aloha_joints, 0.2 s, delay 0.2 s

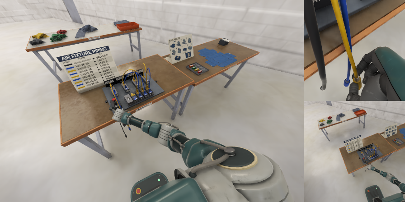R joints 34 5 -52 64 10 -84 105, 551 8 803, -10 31 -95, 49 -81 -32, 0, tips 17 35 106, 19 56 109, 7 43 66, -10 40 60, -20 36 57. Torso joints 846. Base. Head -23 50. Camera 126 -31 1562, 58 -25 -77, -39 -92 0
[0.591, 0.085, -0.901, 1.115, 0.170, -1.470, 1.829, 0.00, 0.017, 0.035, 0.106, 0.019, 0.056, 0.109, 0.007, 0.043, 0.066, -0.010, 0.040, 0.060, -0.020, 0.036, 0.057, 0.846, 0.000, 0.000, 0.000, -0.398, 0.880]

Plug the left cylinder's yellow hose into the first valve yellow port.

[0.556, 0.198, -0.889, 1.505, 0.098, -1.727, 1.986, 0.00, 0.020, 0.052, 0.096, 0.023, 0.037, 0.096, 0.007, 0.043, 0.067, -0.010, 0.040, 0.060, -0.019, 0.036, 0.057, 0.847, 0.000, 0.000, 0.000, -0.397, 0.878]
